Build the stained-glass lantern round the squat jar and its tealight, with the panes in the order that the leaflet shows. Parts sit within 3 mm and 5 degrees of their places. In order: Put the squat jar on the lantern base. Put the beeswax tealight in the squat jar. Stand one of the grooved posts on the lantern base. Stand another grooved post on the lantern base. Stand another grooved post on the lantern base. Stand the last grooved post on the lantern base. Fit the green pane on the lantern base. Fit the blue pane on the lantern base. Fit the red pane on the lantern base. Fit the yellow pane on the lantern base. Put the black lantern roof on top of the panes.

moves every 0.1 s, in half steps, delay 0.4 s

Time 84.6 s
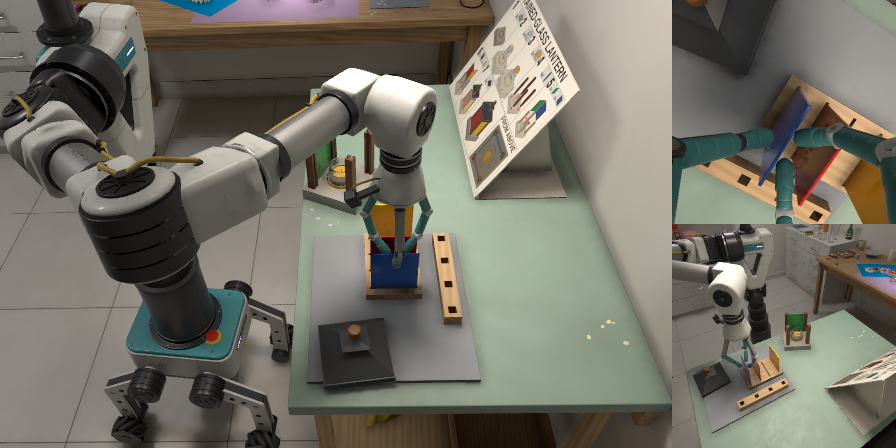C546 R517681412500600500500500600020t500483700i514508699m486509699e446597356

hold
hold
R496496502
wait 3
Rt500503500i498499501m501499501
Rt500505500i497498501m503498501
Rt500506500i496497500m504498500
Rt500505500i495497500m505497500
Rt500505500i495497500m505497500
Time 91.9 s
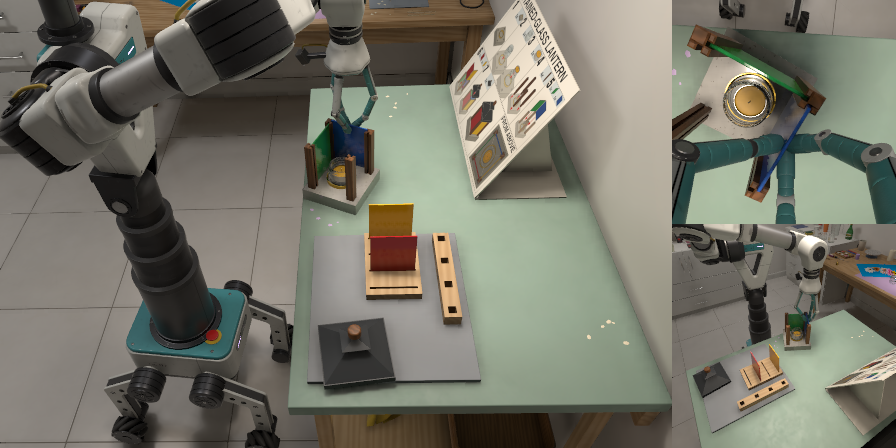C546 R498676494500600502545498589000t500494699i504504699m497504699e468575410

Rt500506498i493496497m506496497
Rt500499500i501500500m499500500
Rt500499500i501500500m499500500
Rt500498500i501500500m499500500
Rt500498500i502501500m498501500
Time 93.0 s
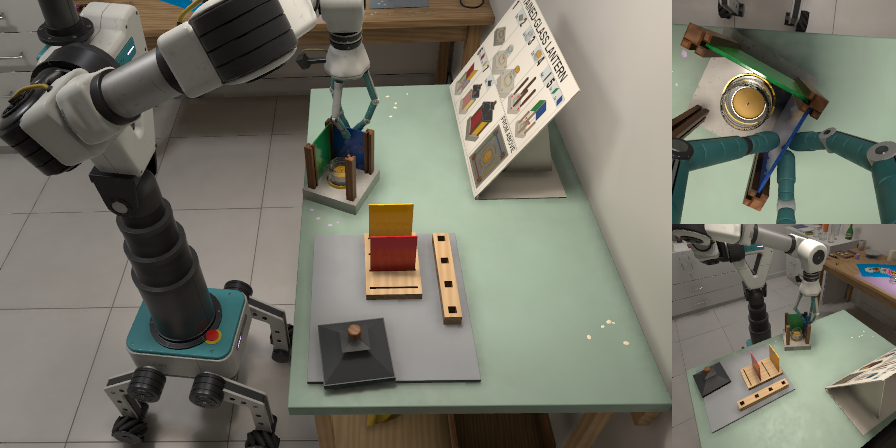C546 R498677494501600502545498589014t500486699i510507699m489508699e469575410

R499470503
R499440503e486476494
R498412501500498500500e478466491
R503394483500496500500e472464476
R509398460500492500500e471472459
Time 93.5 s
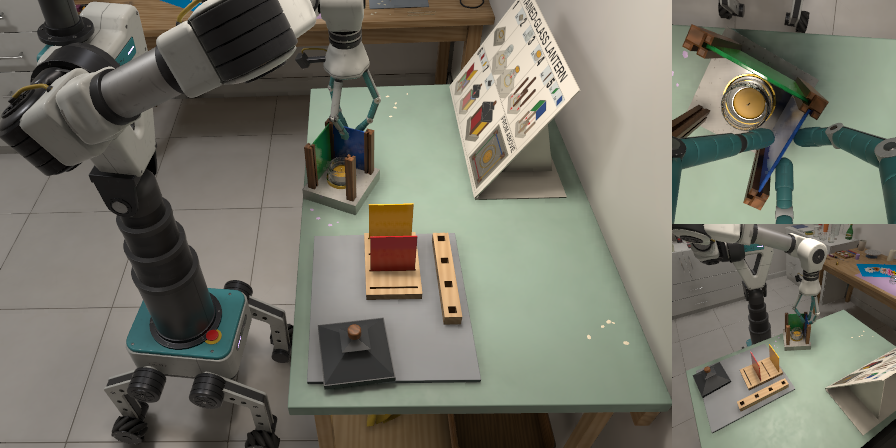C546 R498674494501600502545498589019t500484699i514508699m486509699e468575410

R519434426498486501500e476492434
R526478400498482501500e481514418
R530514385498478501500e485530407
R531532377497478499500e484540405
R530536380497478499500e482542411
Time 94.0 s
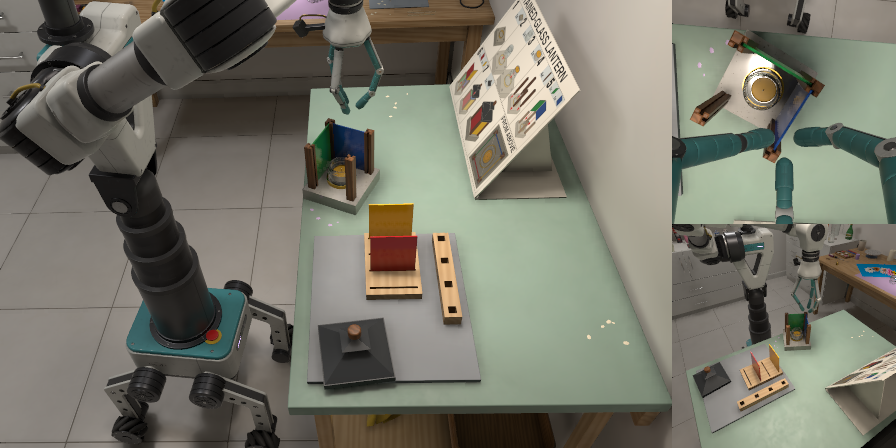C546 R499656488501600503541497591020t500484699i514508699m486509699e462568403

R530538380497478499500e479546412
R531536382497478499500e477542422
R530538380497478499500e473544424
R530536380497476499500e471542428
R529538383497478499500e471544434
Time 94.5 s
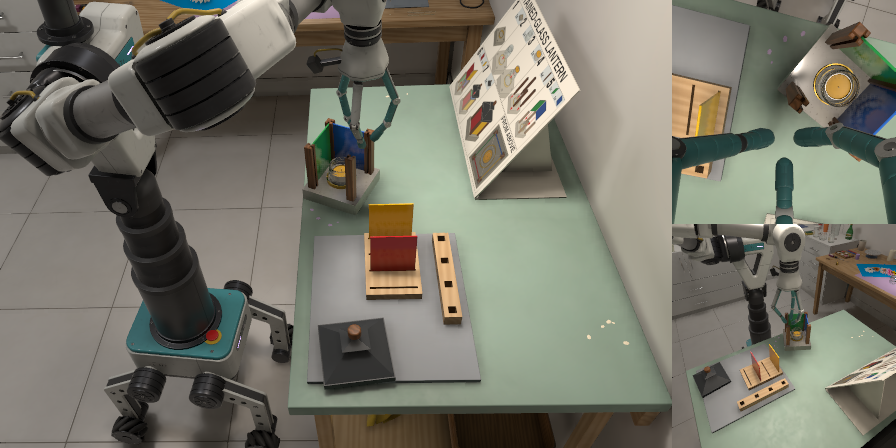C546 R506661461501600502525498597020t500484699i514508699m486509699e458576383

R530534389497478499500e473542442
R524532401497482499500e476538452
R518522424497486499500
R513514449497490499500
R505506475
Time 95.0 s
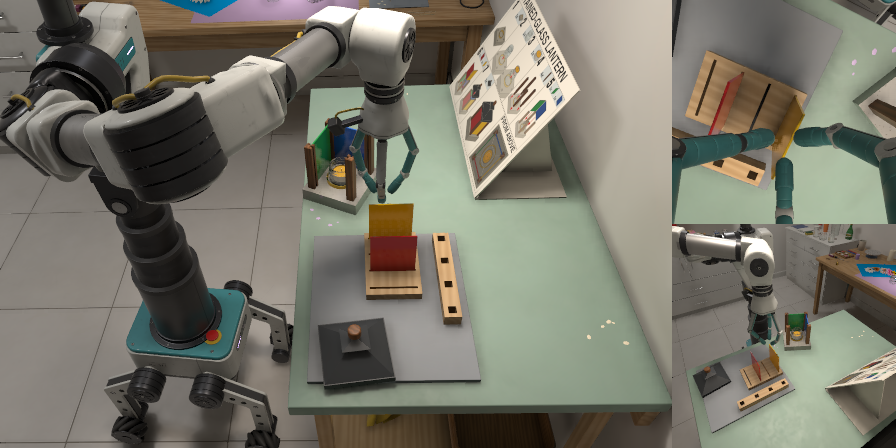C546 R513670434500600501507499600020t500484699i514508699m486509699e451585367

hold
hold
hold
R497504504
R497512504
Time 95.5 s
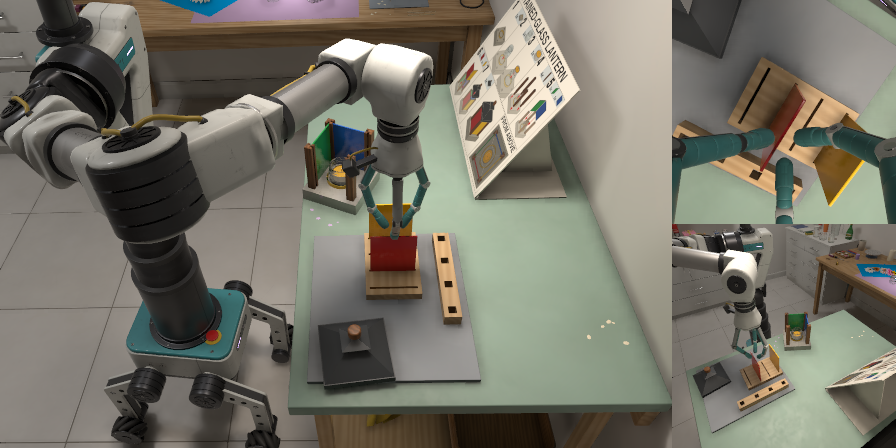C546 R516674422500600500500500600020t500484699i514508699m486509699e448589362

R497524504
R499532503
R499530503
R499524503
R497512504500500500500
R496504502
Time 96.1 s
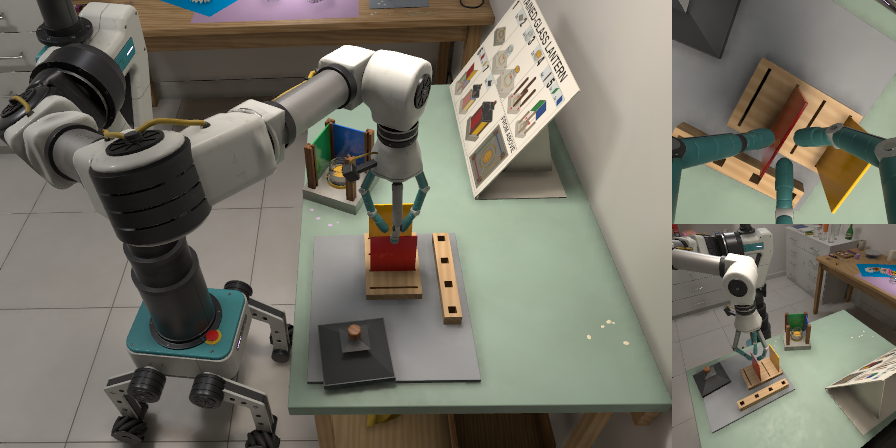C546 R516678422500600500500500600020t500484699i514508699m486509699e449591361

hold
hold
Rt500504500i496497500m504498500
hold
Rt500504500m504498500
Rt500504500i496498500m504497500
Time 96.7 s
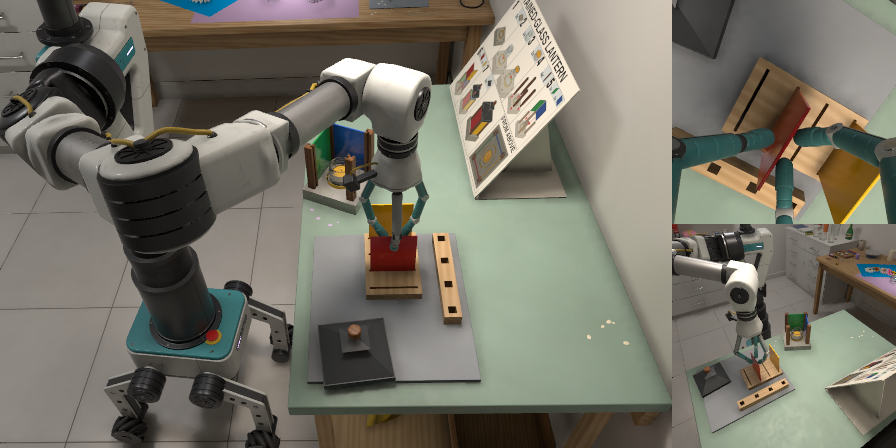C546 R516681422500600500500500600020t500484699i514508699m486509699e450592361

Rt500504500i496498500m504497500
Rt500504500i496498500m504497500
Rt500499500i496497500m504497500
Ri500499500m504497500
Ri501500500m505497500
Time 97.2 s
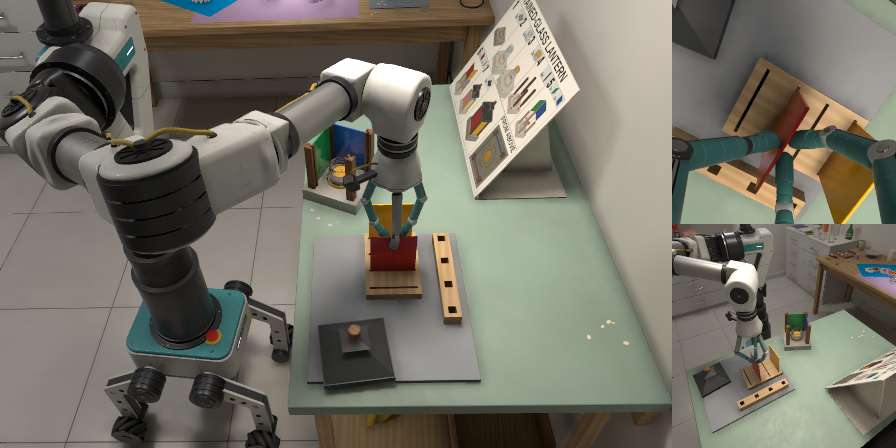C546 R516681422500600500500500600006t500490699i508505700m492505699e450593361

Rt500510497i490494495m509495495
Rt500518494i479488490m518489490
Rt500523490i472484485m525485484
R499492503t500521491m525485486
R499484503
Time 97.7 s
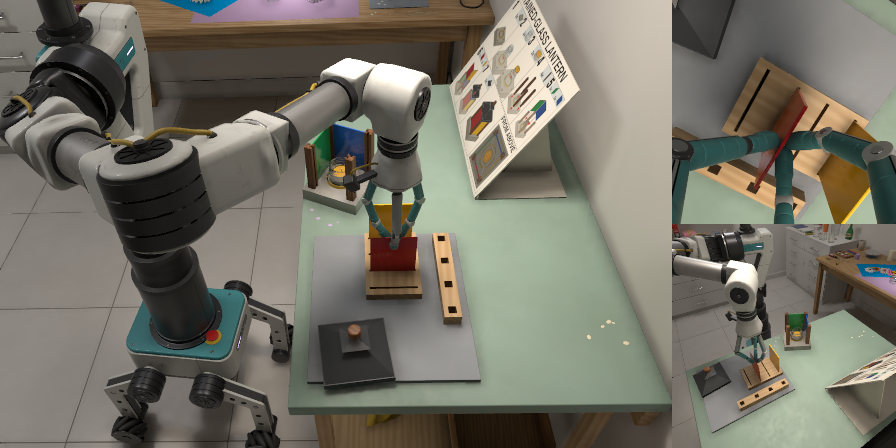C546 R516681422500600500500500600002t500490699i507503699m496503700e450592361

R499468503e494484501
R497452504
R497446504
R497456504
R499470503
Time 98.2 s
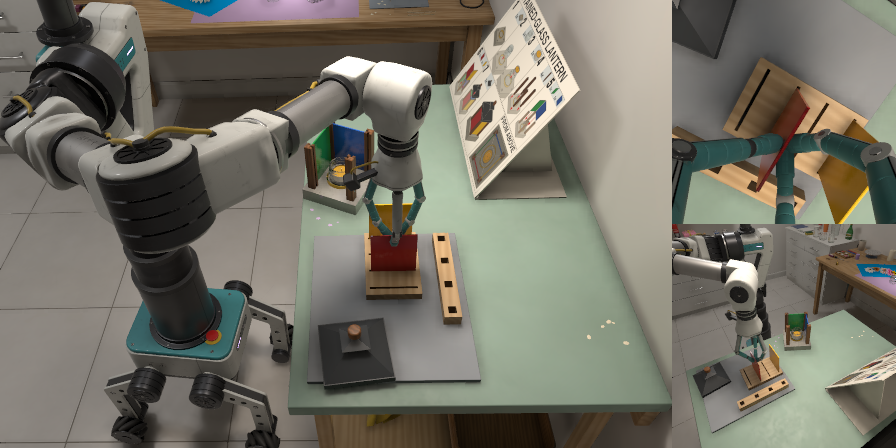C546 R516679422500600500500500600000t500493698i504503699m497503699e449592361

hold
hold
hold
R496484502
R496470504
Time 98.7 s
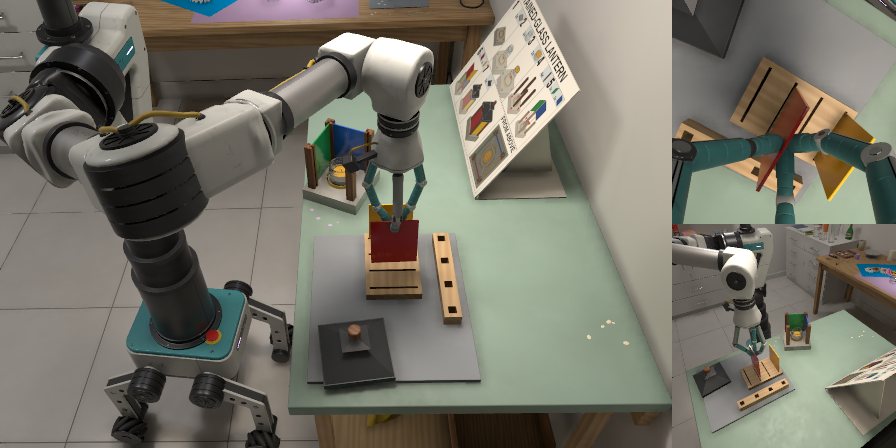C546 R516671423500600500500500600000t500493698i504503699m497503699e448588362

R491442513500504500500
R485420528500506500500e491462513
R472410552500512500500
R459414574500518500500
R448430593501524502500
R443444605501526502500e506450544
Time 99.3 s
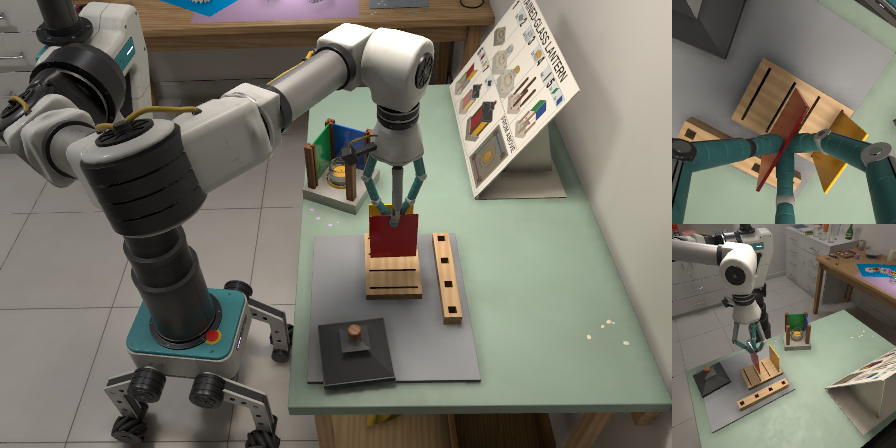C546 R516665424500600500501500600000t500493698i504503699m497503699e447584363

R440456608501528502500e507450550
R439458611501528502500e506450553
R439458611501528502500e505452555
R439458611503528501500e504452558
R439462611503528501500e502452562
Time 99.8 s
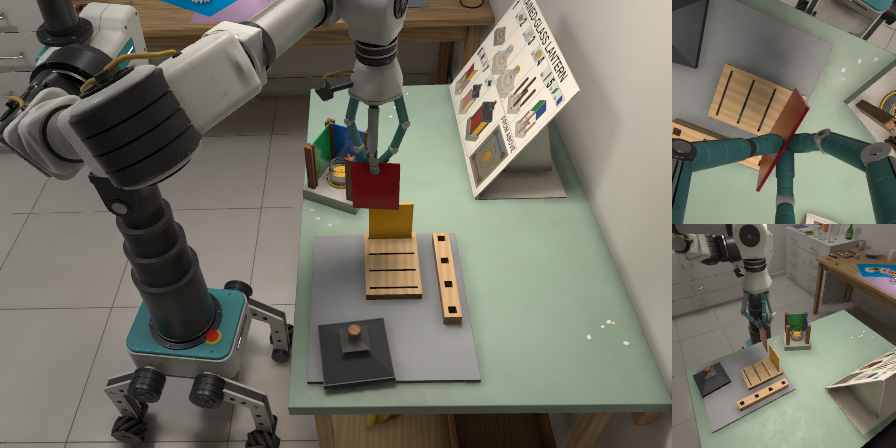C546 R505648444500600500519500598000t500493698i504503699m497503698e448572372

R441472605503526501500e504460561
R454502583501520502500e508476547
R470534553501514502500e513496527
R486548525e515510508
R493540508e512514496
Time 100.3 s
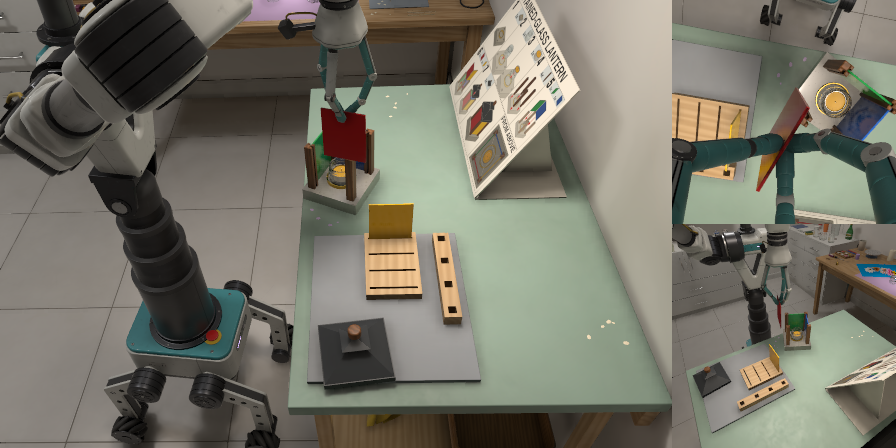C546 R492640468500600501540499592000t500493698i504503699m497503698e449561387

R496522502e505510493
hold
hold
hold
R499502503
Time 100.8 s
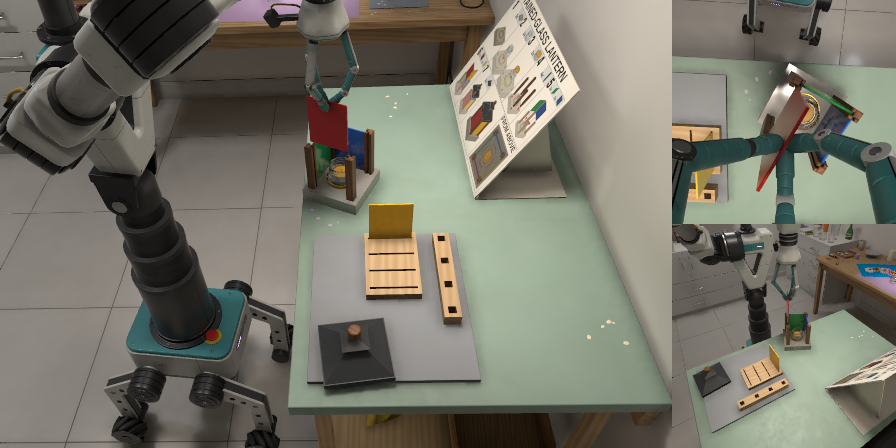C546 R488647474499600502545499589000t500493698i504503699m497503699e451561391

R500506504
R500510504
R499516503
R499532503
R496548502
R497566504e519524497
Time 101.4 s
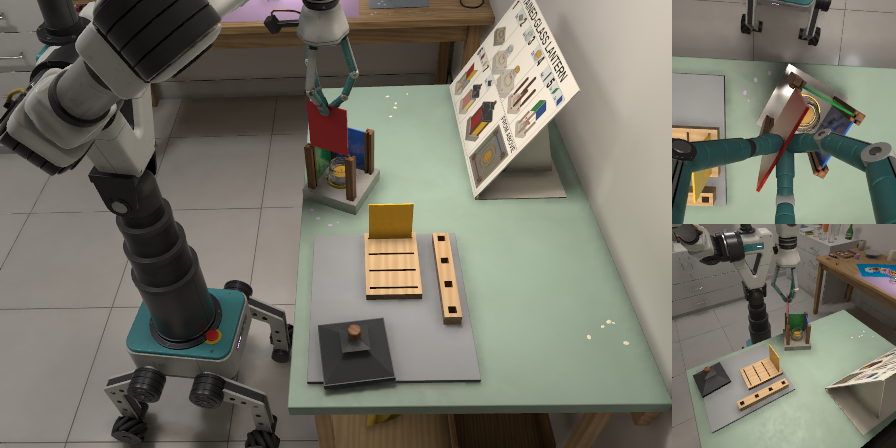C546 R488649475499600502545499589000t500493698i504503699m497503699e452561391

R499578503e521526501
R499584503e523528502
R496582502e523530502
R496568502e522530500
R496550502e515522499
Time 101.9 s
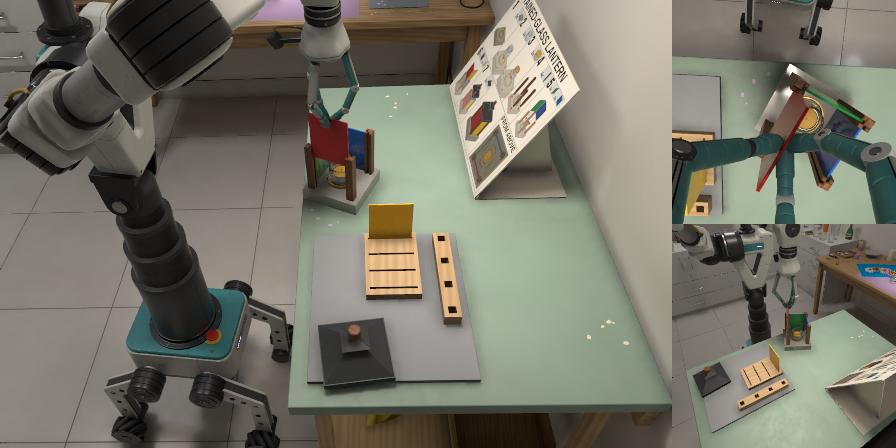C546 R488659475499600502545499589000t500493698i504503699m497503699e455565392

R499532503e511516499
R499522503e506510499
hold
hold
hold
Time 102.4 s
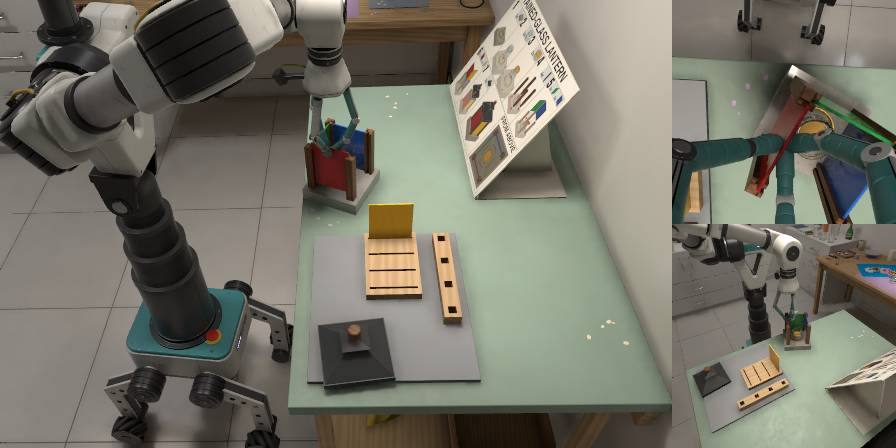C546 R488675475499600502545499589000t500493698i504503699m497503699e460570393

Rt500515494i480488490m519488490
Rt500505498i493496497m506496497
Rt500499500i501500500m499500500
Rt500499500i501501500m499501500
Rt500499500i501501500m499501500
Rt500498500i502501500m498501500
Rt500494500i506503500m494503500
Rt500492500i507503500m492503500
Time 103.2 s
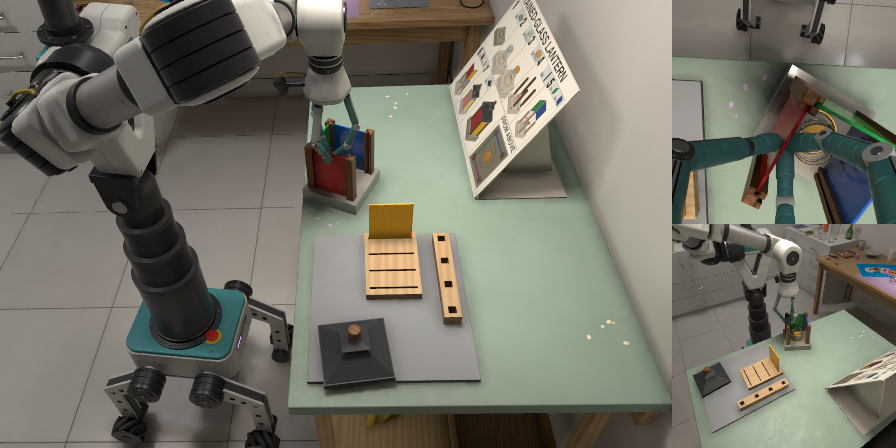C546 R488677475499600502545499589003t500490699i506505699m495505699e460571393

Rt500495500
Rt500499501
Rm498501501
R496488502
R498474501
R502446499500498500500
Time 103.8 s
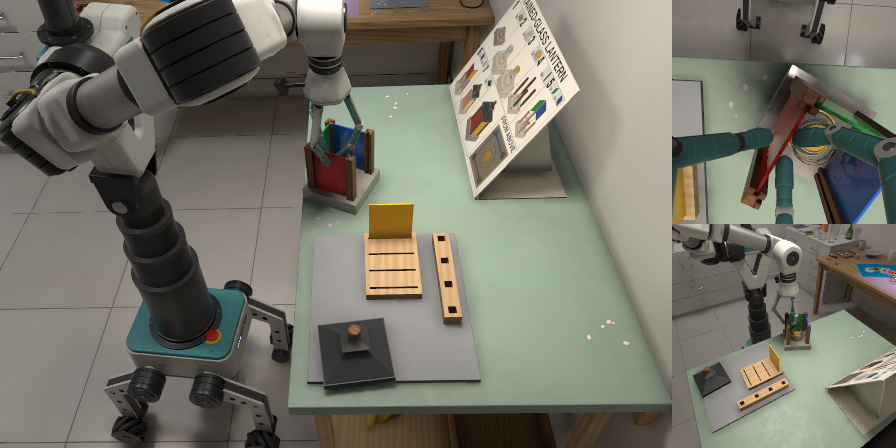C546 R488677475499600502545499589019t500483699i514508699m487508699e460571393

R509428491500494500500
R529430468499486498500e477490467
R549450442499476498500e481508453
R567484424497468499500e492528448
R574514416497464499500e501546448
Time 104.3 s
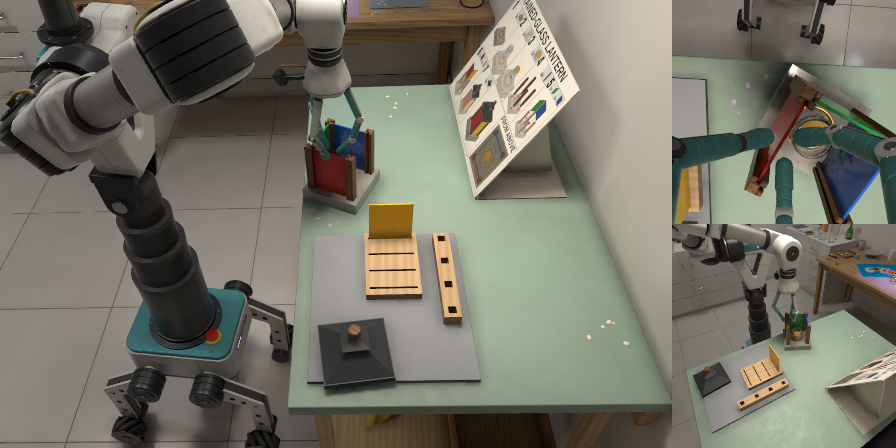C546 R489670474499600502544498590020t500484700i514508699m486508700e458569391

R576534415497464499500e505552453
R574538416497464499500e505552457
R568536421497466499500e505546466
R559532430497470499500
R546524448498478496500
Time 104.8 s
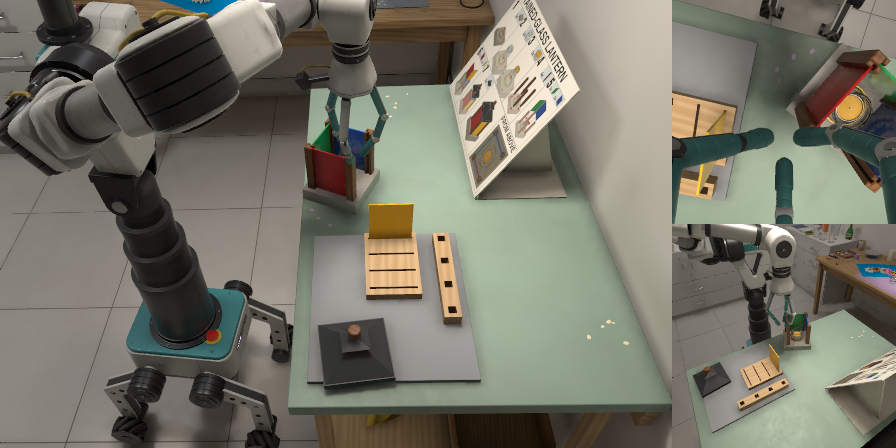C546 R503667458499600501522499597020t500484700i514508699m486508700e456574381

R530514467498486496500
R514506484499492498500
hold
hold
hold
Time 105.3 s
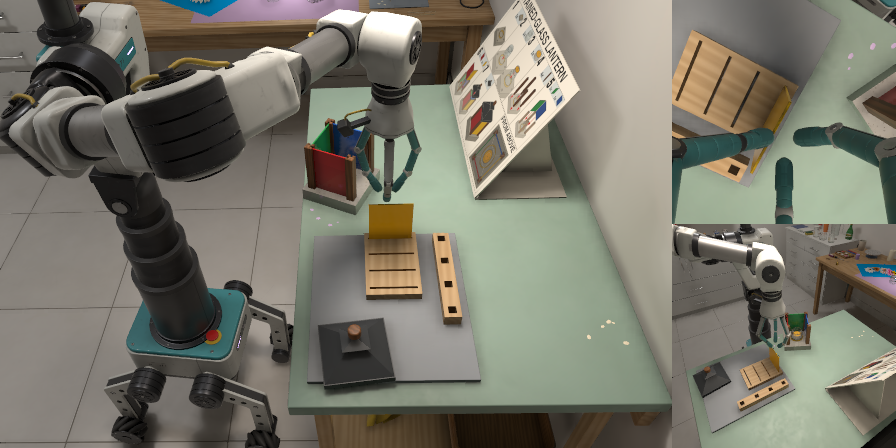C546 R516674443500600501501499600020t500484700i514508699m486508700e457583375

R497504504
R497512504
R497524504
R499532503
R497530504
R499524503
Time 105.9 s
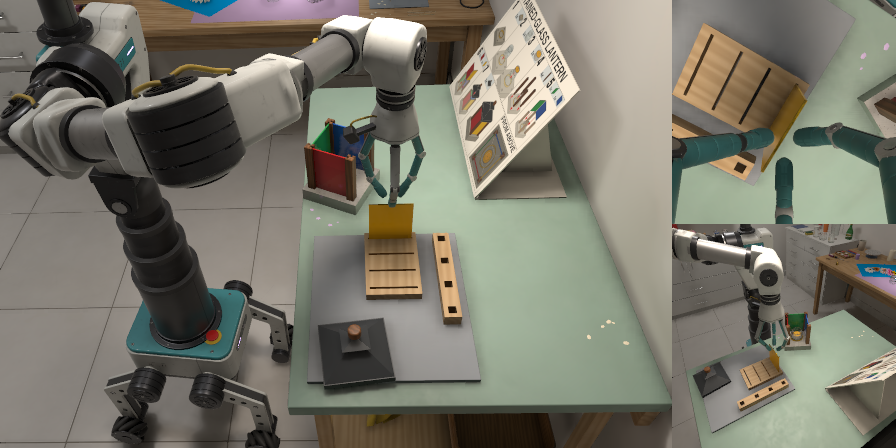C546 R516675442500600500500500600020t500484700i514508699m486508700e457584375

hold
hold
hold
Rt500503500i498499501m503498500
Rt500505500i496498501m505497500
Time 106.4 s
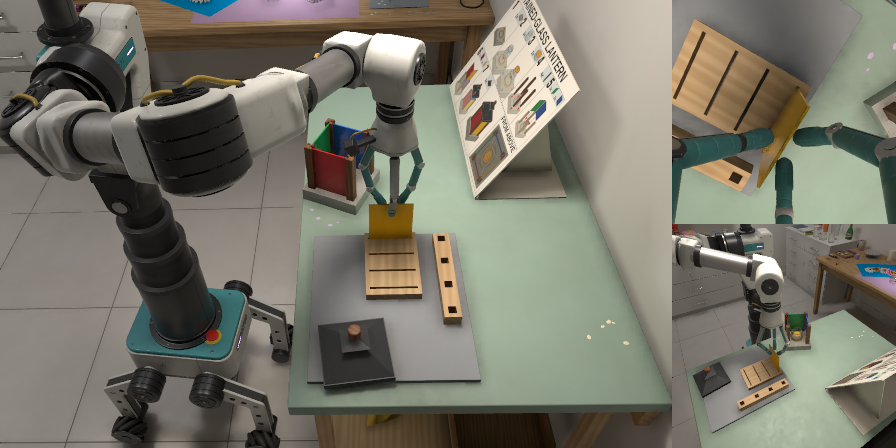C546 R516681443500600500500500600020t500484700i514508699m486508700e459587375

Rt500505500i496498500m505497500
Rt500505500i495497500m505497500
Rt500505500i495497500m505497500
Rt500505500i495497500m505497500
Rt500501500i494497500m506497500
Rt500506498i493495497m507495497
Rt500514494i484490492m516489492
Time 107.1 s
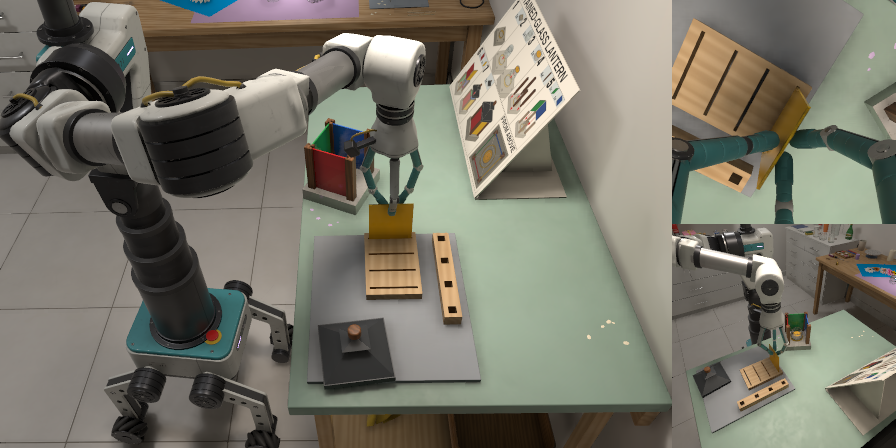C546 R517681443500600500500500600007t500490700i509505700m492505700e458587374

Rt500523490i476485486m524485486
Rt500523489i475484485m525484485
R497490504t500523490i475483486m525483485
R497478504t500522491
R497460504e493480504
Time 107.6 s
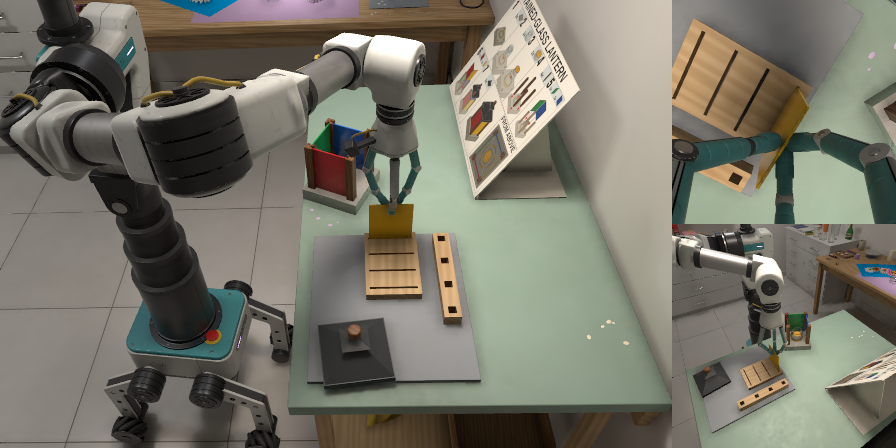C546 R517681443500600500500500600000t500492699i505503700m496503700e458587374

R498448501
R498450501
R496462502
hold
R497490504
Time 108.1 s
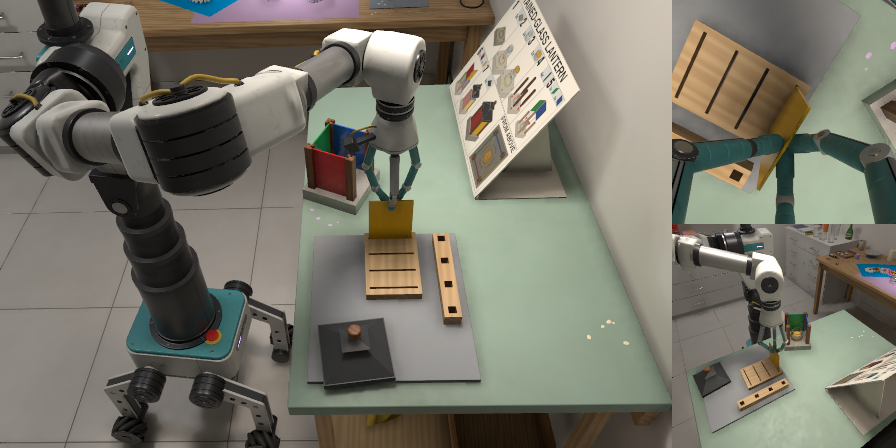C546 R516677443500600501500499600000t500493699i504503699m496503699e457584375

hold
Ri476482486m524482486
hold
R499496503
R499490503498496501500
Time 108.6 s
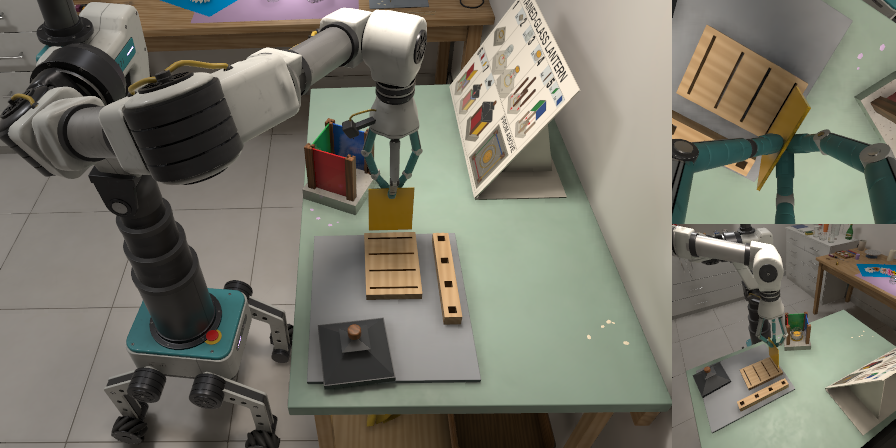C546 R516671443500600500500500600000t500493699i504503699m496503699e456582375

R497478504500490500500
R494460510500478500500
R491446518500470500500i477481486m524481486
R487440536500462500500e500478518
R481440552500456500500
R474442564500454500500
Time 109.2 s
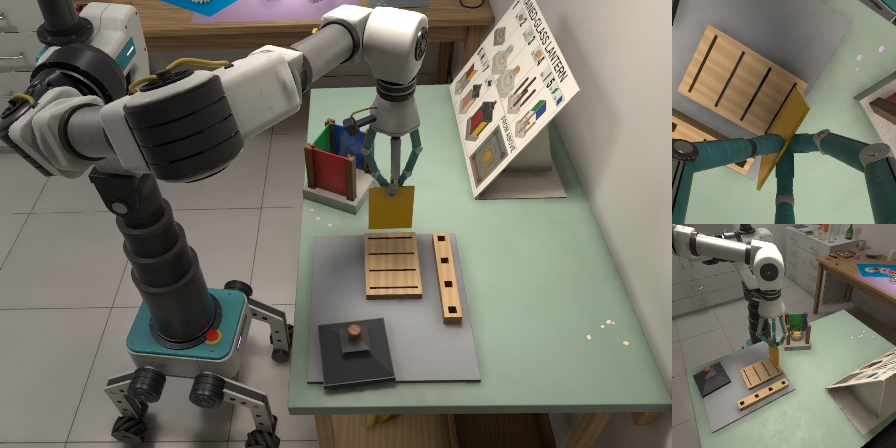C546 R516668443500600500494499600000t500493699i504503699m496503699e456581375

R472444570501454502500
R471446572501454502500
R471448572501454502500t500522491m523480486
R471448572501454502500e511482539
R471446572501454502500e512484541
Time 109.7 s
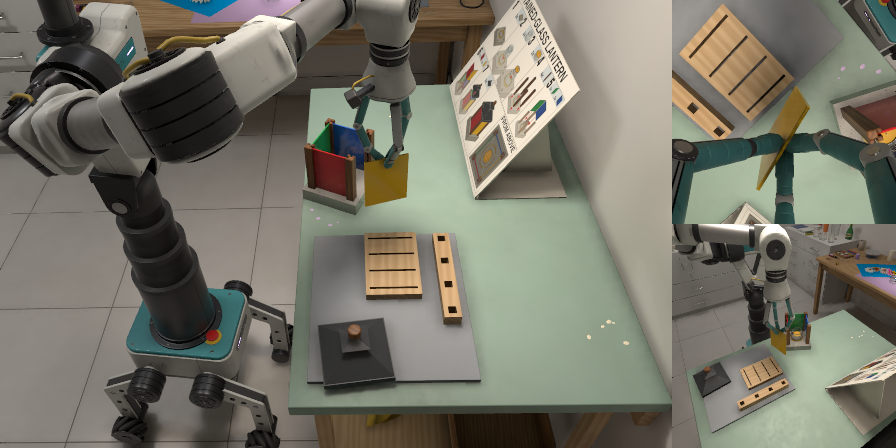C546 R513657452500600500466499594000t500493699i504503699m496503699e457576381

R471446572503454501500e512484543
R473452572504454503500e514490542
R475468562503454501500
R480488550503454501500
R486514534501460502500
